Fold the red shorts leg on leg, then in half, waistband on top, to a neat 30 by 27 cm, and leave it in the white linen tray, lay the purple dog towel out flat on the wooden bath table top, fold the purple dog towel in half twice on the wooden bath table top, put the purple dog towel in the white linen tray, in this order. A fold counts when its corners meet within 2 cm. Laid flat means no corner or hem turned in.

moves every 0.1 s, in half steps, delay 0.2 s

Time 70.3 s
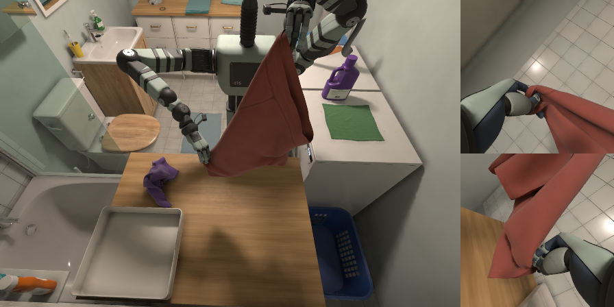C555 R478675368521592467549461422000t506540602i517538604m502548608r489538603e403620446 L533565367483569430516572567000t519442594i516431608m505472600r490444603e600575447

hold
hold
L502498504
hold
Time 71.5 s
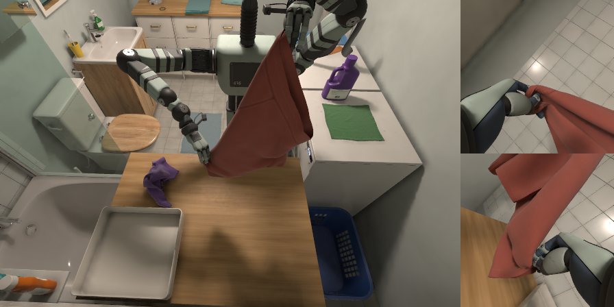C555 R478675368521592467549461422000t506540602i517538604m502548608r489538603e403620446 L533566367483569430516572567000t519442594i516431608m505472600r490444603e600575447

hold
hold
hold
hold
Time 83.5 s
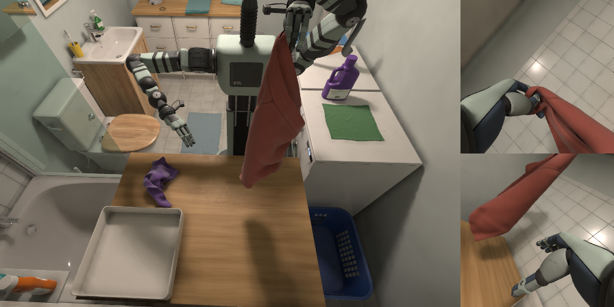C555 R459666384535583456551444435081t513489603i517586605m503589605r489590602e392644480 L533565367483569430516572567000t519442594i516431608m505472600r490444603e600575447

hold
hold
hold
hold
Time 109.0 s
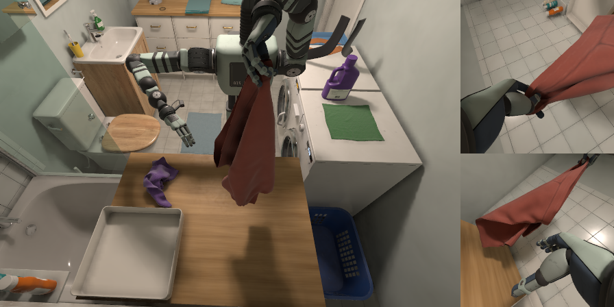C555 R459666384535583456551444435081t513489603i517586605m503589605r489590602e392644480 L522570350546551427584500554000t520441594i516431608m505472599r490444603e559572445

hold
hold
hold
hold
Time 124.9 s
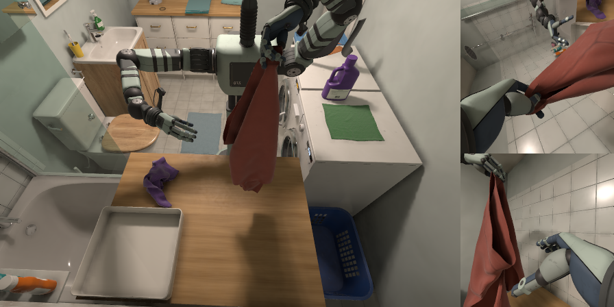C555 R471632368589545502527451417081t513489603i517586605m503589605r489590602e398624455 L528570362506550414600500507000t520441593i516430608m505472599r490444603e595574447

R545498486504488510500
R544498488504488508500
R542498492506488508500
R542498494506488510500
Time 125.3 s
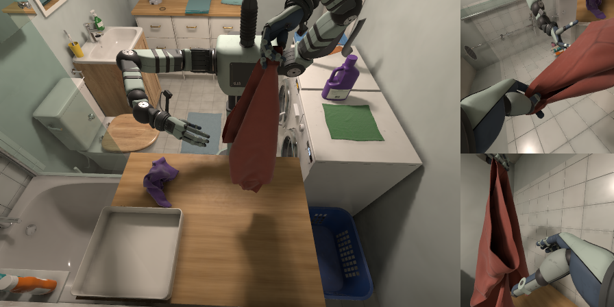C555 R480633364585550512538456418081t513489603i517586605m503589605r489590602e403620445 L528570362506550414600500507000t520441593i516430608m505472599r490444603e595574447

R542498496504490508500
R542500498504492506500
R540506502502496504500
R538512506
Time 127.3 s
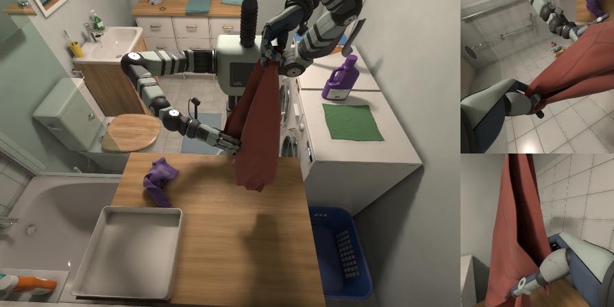C555 R502642367581555522547463420081t513489603i517586605m503589605r489590602e411617435 L528570363506550414600500507000t520441593i516430608m505472599r490444603e595574447

hold
hold
hold
hold
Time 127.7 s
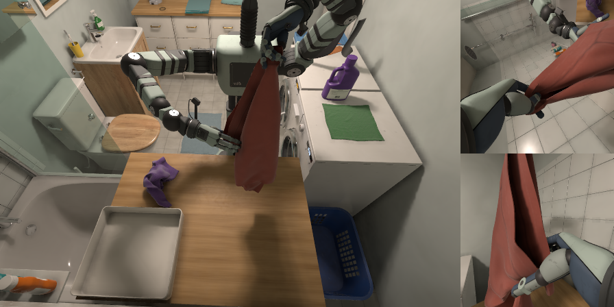C555 R502642367581555522547463420081t513489603i517586605m503589605r489590602e411617435 L528570363506550414600500507000t520441593i516430608m505472599r490444603e595574447

hold
hold
hold
hold
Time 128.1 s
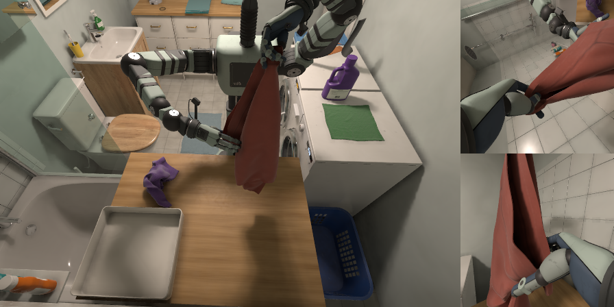C555 R502642367581555522547463420081t513489603i517586605m503589605r489590602e411617435 L528570363506550414600500507000t520441593i516430608m505472599r490444603e595574447

hold
hold
hold
hold
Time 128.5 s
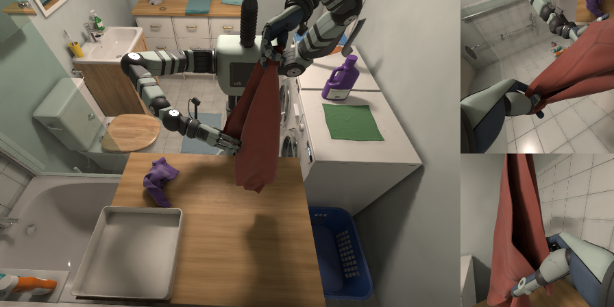C555 R502642367581555522547463420081t513489603i517586605m503589605r489590602e411617435 L528570363506550414600500507000t520441593i516430608m505472599r490444603e595574447

hold
hold
hold
hold
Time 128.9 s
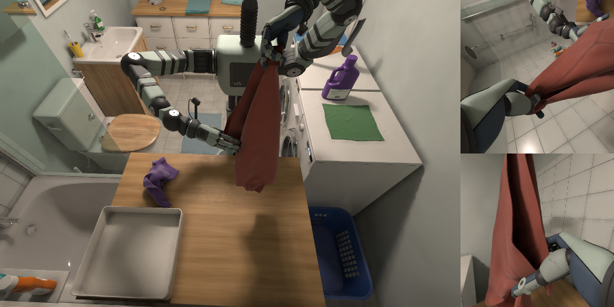C555 R502642367581555522547463420081t513489603i517586605m503589605r489590602e411617435 L528570363506550414600500507000t520441593i516430608m505472599r490444603e595574447

hold
hold
hold
hold
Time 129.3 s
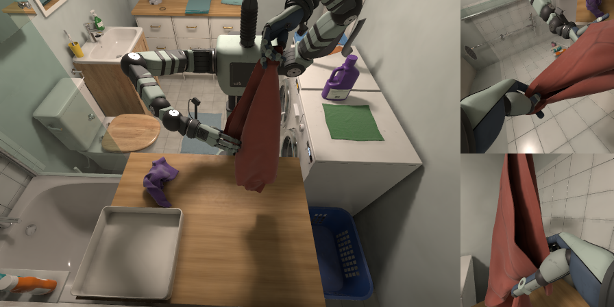C555 R502642367581555522547463420081t513489603i517586605m503589605r489590602e411617435 L528570363506550414600500507000t520441593i516430608m505472599r490444603e595574447

hold
hold
hold
hold
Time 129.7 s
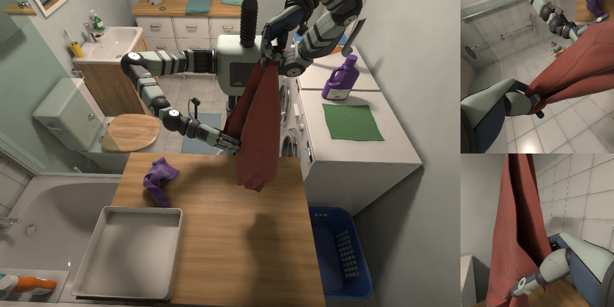C555 R502642367581555522547463420081t513489603i517586605m503589605r489590602e411617435 L528570363506550414600500507000t520441593i516430608m505472599r490444603e595574447

hold
hold
hold
hold
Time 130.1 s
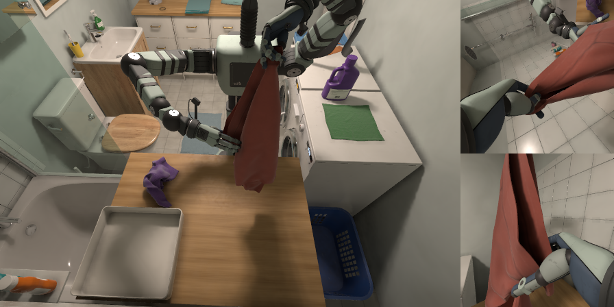C555 R502642367581555522547463420081t513489603i517586605m503589605r489590602e411617435 L528570363506550414600500507000t520441593i516430608m505472599r490444603e595574447

hold
hold
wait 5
R502494506t500507501i500499500m500497500r500496500
R504492508t500510501i500497500m500495500r500494500
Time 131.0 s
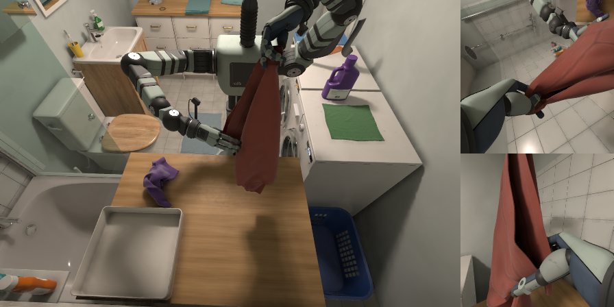C555 R502642367581555522547463420081t513489603i517586605m503589605r489590602e411617435 L528570363506550414600500507000t520441593i516430608m505472599r490444603e595574447

Rt500509501i500498500r500494500
R502496504t500507500m500495500r500494500
Rt500506500m500495500r500494500
Rt500506500m500495500r500494500
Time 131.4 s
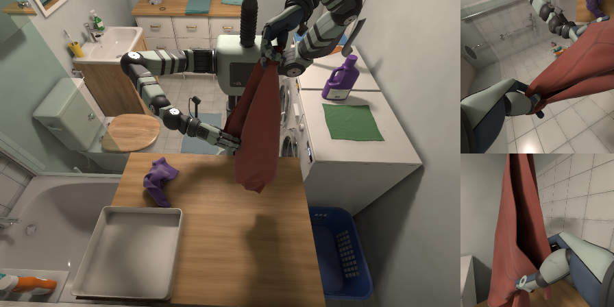C555 R502641367581555522547463420070t513499604i517580607m503584605r489583602e411616435 L528570363506550414600500507000t520441593i516430608m505472599r490444603e595574447

Rt500507500i501508498m500495500r500494500
Rt500507500m500495500r500494500
Rt500506500m500495500r500494500
Rt500505500m500495500r500494500
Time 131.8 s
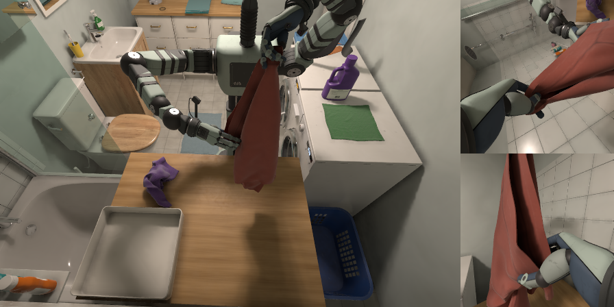C555 R502641367581555522547463420061t513507604i518585606m503578605r489575602e411616435 L528570363506550414600500507000t520441593i516430608m505472599r490444603e595574447

Rt500504500m500495500r500494500
Rt500504500m500495500r500495500
Rm500495500r500495500
Rt500503500m500495500r500495500
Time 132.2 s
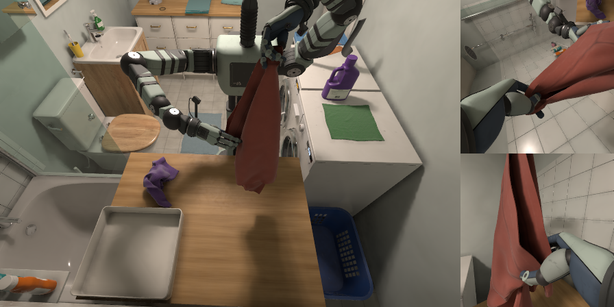C555 R502641367581555522547463420054t513512604i518587605m503572605r489568602e411616435 L528570363506550414600500507000t520441593i516430608m505472599r490444603e595574447

Rt500503500m500495500r500495500
Rm500495500r500496500
Rt500503500m500495500r500495500
Rm500495500r500496500
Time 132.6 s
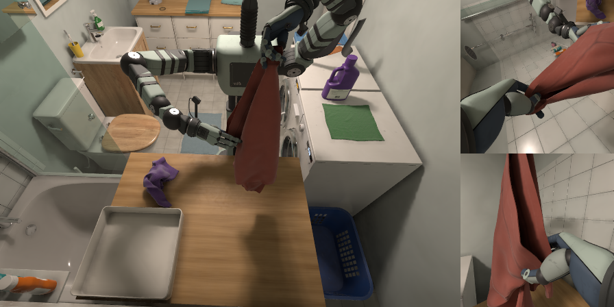C555 R502641367581555522547463420048t513516604i518587605m503566605r489563602e411616435 L528570363506550414600500507000t520441593i516430608m505472599r490444603e595574447

Rt500503500m500495500r500496500
Rm500495500r500496500
Rt500503500m500495500r500496500
Rm500495500r500496500
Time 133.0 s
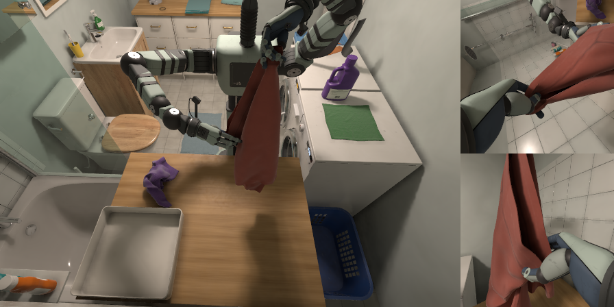C555 R502641367581555522547463420043t513518604i518587605m503560605r489558602e411616435 L528570363506550414600500507000t520441593i516430608m505472599r490444603e595574447

Rt500503500m500495500r500496500
Rt500503500m500495500r500496500
Rt500503500m500495500r500496500
Rt500503500m500495500r500496500
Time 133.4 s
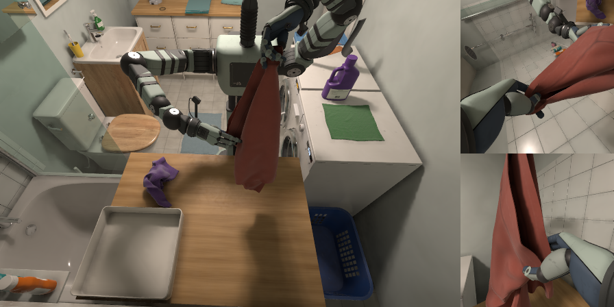C555 R502641367581555522547463420037t513521604i518587605m503554605r489553602e411616435 L528570363506550414600500507000t520441593i516430608m505472599r490444603e595574447

Rt500503500m500495500r500496500
Rt500503500m500495500r500496500
Rt500503500m500495500r500496500
Rt500503500m500494500r500495500
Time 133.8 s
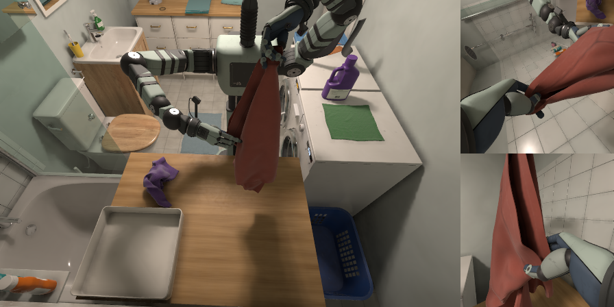C555 R502641367581555522547463420030t513524604i518587605m503548606r489548602e411616435 L528570363506550414600500507000t520441593i516430608m505472599r490444603e595574447

Rt500504500m500494500r500495500
Rm500494500r500495500
Rt500504500m500495499r500495500
Rt500504500
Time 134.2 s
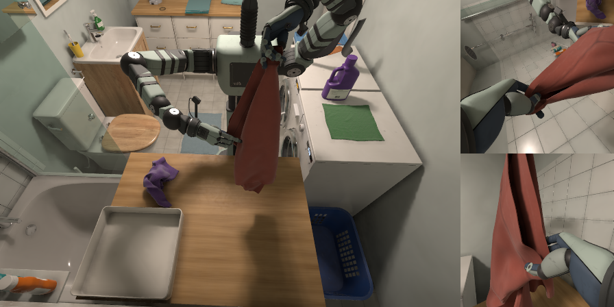C555 R502641367581555522547463420024t513528605i518587605m503541606r489542602e411616435 L528570363506550414600500507000t520441593i516430608m505472599r490444603e595574447

Rt500504500
Rt500505500
Rt499506499
Rt499507499
Rt499507499
Rt499507499
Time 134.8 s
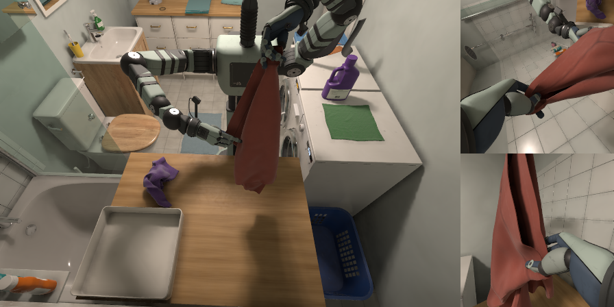C555 R502641367581555522547463420019t513532605i518587605m503541606r489539602e411616435 L528570363506550414600500507000t520441593i516430608m505472599r490444603e595574447

Rt500510497i500495502m501495498r500513501
Rt502526487i499484503m502489494r500517500
Rt505538475i499474503m502484491
Rt505538471i499474500m503483489
Rt502521482m502489492
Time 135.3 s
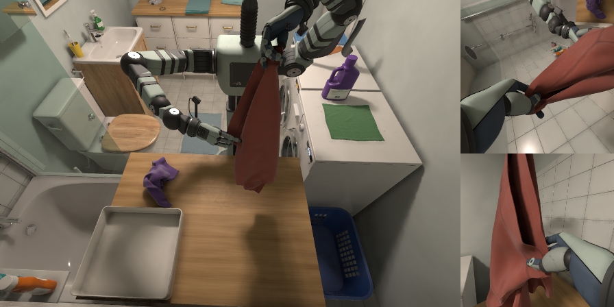C555 R502641367581555522547463420002t516544602i517577607m502540606r489551602e411616435 L528570363506550414600500507000t520441593i516430608m505472599r490444603e595574447

Rt500515487i500485499m501492495
hold
hold
Rt500515487
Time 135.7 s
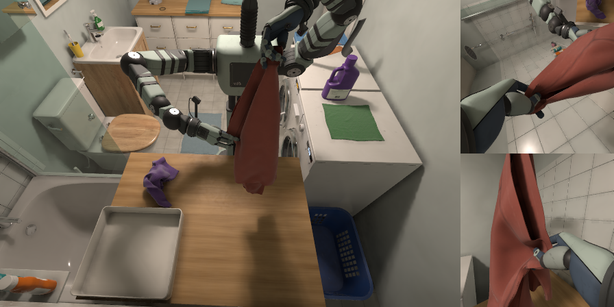C555 R502641367581555522547463420000t519557594i517569608m504532601r489556602e411616435 L528570363506550414600500507000t520441593i516430608m505472599r490444603e595574447

hold
hold
hold
hold
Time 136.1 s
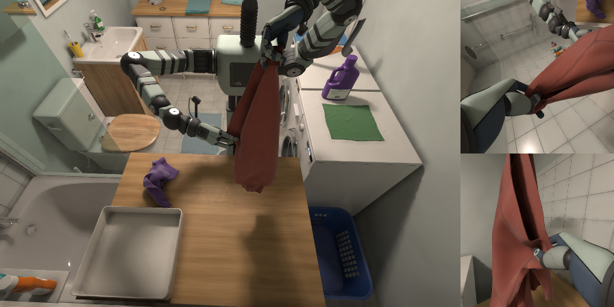C555 R502641367581555522547463420000t519557595i518570608m504532602r489556602e411616435 L528570363506550414600500507000t520441593i516430608m505472599r490444603e595574447

hold
hold
hold
hold
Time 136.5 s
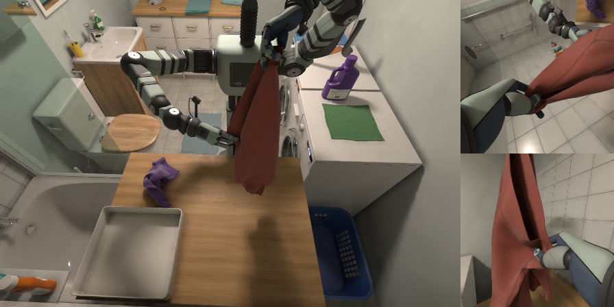C555 R502641367581555522547463420000t519557595i518570608m504532602r489556602e411616435 L528570363506550414600500507000t520441593i516430608m505472599r490444603e595574447

hold
hold
hold
hold
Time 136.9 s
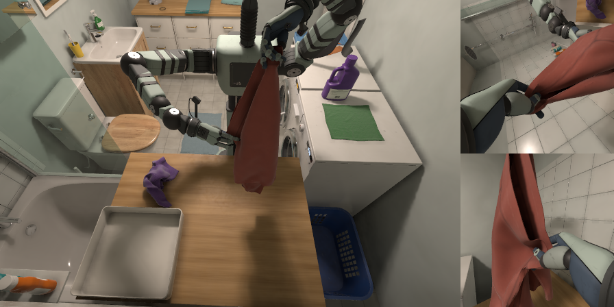C555 R502641367581555522547463420000t519557595i518570608m504532602r489556602e411616435 L528570363506550414600500507000t520441593i516430608m505472599r490444603e595574447

hold
hold
hold
hold
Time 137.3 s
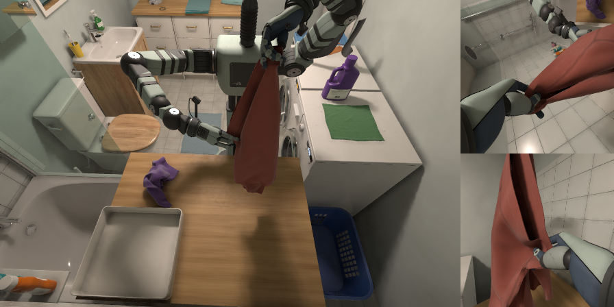C555 R502641367581555522547463420000t519557595i518570608m504532602r489556602e411616435 L528570363506550414600500507000t520441593i516430608m505472599r490444603e595574447

hold
hold
hold
hold
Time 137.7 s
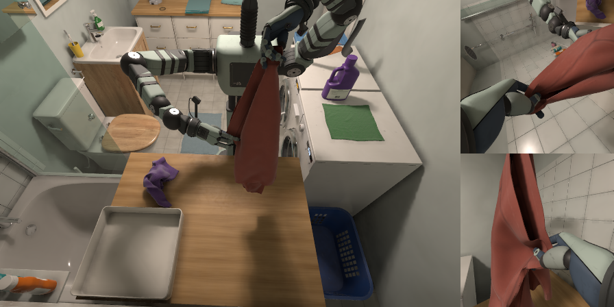C555 R502641367581555522547463420000t519557595i518570608m504532602r489556602e411616435 L528570363506550414600500507000t520441593i516430608m505472599r490444603e595574447

hold
hold
hold
hold
hold
